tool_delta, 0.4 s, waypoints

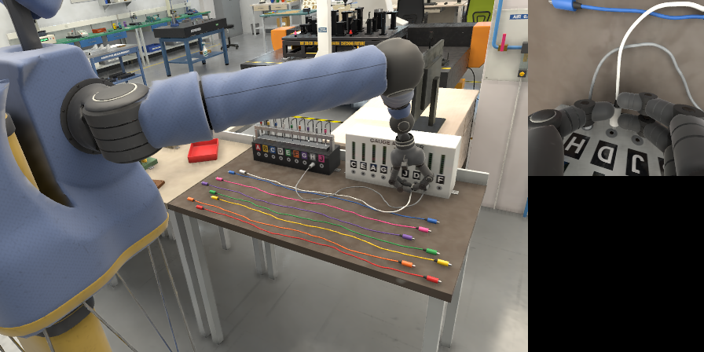R 456 737 1194, 20 98 -1, -87 18 46, 3, tips 0 -14 159, 15 10 160, -15 13 161. Base. Camera 779, -5 47 88, 99 10 0

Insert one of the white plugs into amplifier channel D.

R489500503501503504497t500521485i500484490m500481488 B500500500
